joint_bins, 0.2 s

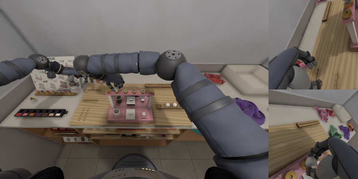R joints 99 -16 -97 70 78 -113 140, 494 109 1068, 1 0 -100, 51 -86 0, 21, tips 15 29 124, 24 65 125, 6 65 125, -10 43 56, -22 42 51. L joints 106 68 -114 88 121 -51 -43, 563 357 1034, 1 0 -100, -64 77 0, 35, tips 16 -22 124, 23 -72 125, 6 -72 125, -10 -40 66, -21 -39 59. Torso joints 744. Base. Head 0 48. Camera 129 0 1454, 67 0 -74, 0 -100 0

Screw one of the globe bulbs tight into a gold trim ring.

128 128 128 128 128 128 128 21 124 116 131 128 134 130 128 135 130 128 128 128 128 128 128 128 128 128 128 128 128 128 93 128 128 128 128 128 128 128 128 128 128 128 128 128 128 128 128 128 128 128 128 128
